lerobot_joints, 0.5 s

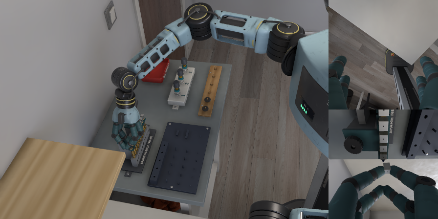R joints 92 58 -106 78 -68 57 47, 585 -304 139, 25 36 -90, -82 57 1, 3, tips 19 -4 130, 19 16 131, -19 5 130, -19 -4 130. L joints 151 46 -147 109 -56 75 -52, 443 260 285, 0 0 -100, 0 -100 0, 112, tips 19 66 131, 19 -66 131, -19 -66 131, -19 66 131. Torso joints 778. Base. Camera 628 460 1072, -16 -66 -73, -93 35 -11
{"right_j1.pos": 92.5, "right_j2.pos": 58.2, "right_j3.pos": -105.8, "right_j4.pos": 78.1, "right_j5.pos": -67.7, "right_j6.pos": 56.7, "right_j7.pos": 46.9, "right_grip.pos": 3, "right_thumb_x.pos": 18.5, "right_thumb_y.pos": -3.5, "right_thumb_z.pos": 129.6, "right_index_x.pos": 18.6, "right_index_y.pos": 16.1, "right_index_z.pos": 131.2, "right_middle_x.pos": -18.6, "right_middle_y.pos": 5.0, "right_middle_z.pos": 129.9, "right_ring_x.pos": -18.6, "right_ring_y.pos": -4.4, "right_ring_z.pos": 130.0, "left_j1.pos": 150.7, "left_j2.pos": 46.4, "left_j3.pos": -146.9, "left_j4.pos": 108.8, "left_j5.pos": -55.5, "left_j6.pos": 75.1, "left_j7.pos": -52.3, "left_grip.pos": 100, "left_thumb_x.pos": 18.6, "left_thumb_y.pos": 66.1, "left_thumb_z.pos": 131.0, "left_index_x.pos": 18.6, "left_index_y.pos": -66.1, "left_index_z.pos": 131.0, "left_middle_x.pos": -18.6, "left_middle_y.pos": -66.1, "left_middle_z.pos": 131.0, "left_ring_x.pos": -18.6, "left_ring_y.pos": 66.1, "left_ring_z.pos": 131.0, "t1.pos": 777.9, "forward.pos": 0.0, "left.pos": 0.0, "turn_left.pos": 0.0}

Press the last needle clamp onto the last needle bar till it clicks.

{"right_j1.pos": 90.9, "right_j2.pos": 57.0, "right_j3.pos": -105.7, "right_j4.pos": 75.9, "right_j5.pos": -67.3, "right_j6.pos": 55.6, "right_j7.pos": 45.5, "right_grip.pos": 0, "right_thumb_x.pos": 18.5, "right_thumb_y.pos": 17.2, "right_thumb_z.pos": 117.1, "right_index_x.pos": 18.6, "right_index_y.pos": -24.3, "right_index_z.pos": 103.4, "right_middle_x.pos": -18.6, "right_middle_y.pos": -28.3, "right_middle_z.pos": 103.4, "right_ring_x.pos": -18.6, "right_ring_y.pos": 28.5, "right_ring_z.pos": 104.0, "left_j1.pos": 150.6, "left_j2.pos": 46.4, "left_j3.pos": -146.9, "left_j4.pos": 108.7, "left_j5.pos": -55.5, "left_j6.pos": 75.1, "left_j7.pos": -52.4, "left_grip.pos": 100, "left_thumb_x.pos": 18.6, "left_thumb_y.pos": 66.1, "left_thumb_z.pos": 131.0, "left_index_x.pos": 18.6, "left_index_y.pos": -66.1, "left_index_z.pos": 131.0, "left_middle_x.pos": -18.6, "left_middle_y.pos": -66.1, "left_middle_z.pos": 131.0, "left_ring_x.pos": -18.6, "left_ring_y.pos": 66.1, "left_ring_z.pos": 131.0, "t1.pos": 777.9, "forward.pos": -0.1, "left.pos": 0.0, "turn_left.pos": 0.0}
